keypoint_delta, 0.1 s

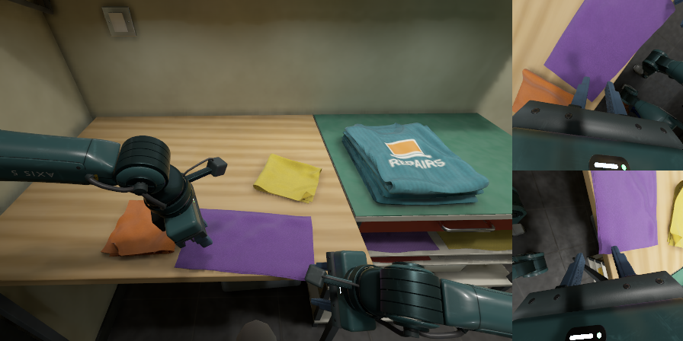R 119 482 231, -32 83 46, 0 -48 88, 50. L -103 405 295, 20 96 20, 37 11 -92, 29. Base. Head 0 40. Camera 1298, 0 64 77, 100 0 0

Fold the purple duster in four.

R495499502506505498505499505 L532492516501500499488504494 E500500
